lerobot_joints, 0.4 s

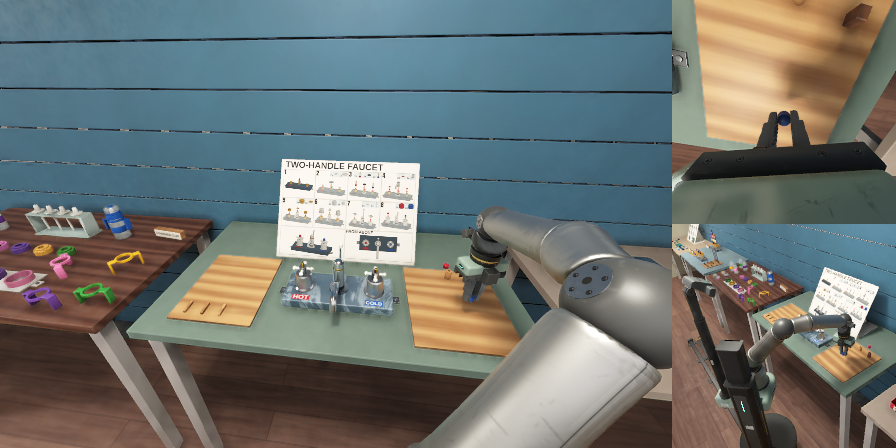R joints -67 -38 -122 92 -34 70 -20, 191 -515 81, 0 -1 -100, -47 -88 0, 17. Torso joints 378. Base. Camera 4 94 595, 68 -54 -49, -62 -79 0
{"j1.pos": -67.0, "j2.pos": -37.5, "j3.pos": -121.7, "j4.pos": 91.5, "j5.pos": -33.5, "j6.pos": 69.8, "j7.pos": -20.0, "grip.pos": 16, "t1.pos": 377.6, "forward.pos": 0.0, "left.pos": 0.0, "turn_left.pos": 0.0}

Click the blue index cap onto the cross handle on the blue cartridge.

{"j1.pos": -73.5, "j2.pos": -32.5, "j3.pos": -119.2, "j4.pos": 94.1, "j5.pos": -29.4, "j6.pos": 71.0, "j7.pos": -5.3, "grip.pos": 0, "t1.pos": 377.5, "forward.pos": 0.1, "left.pos": 0.1, "turn_left.pos": 0.0}
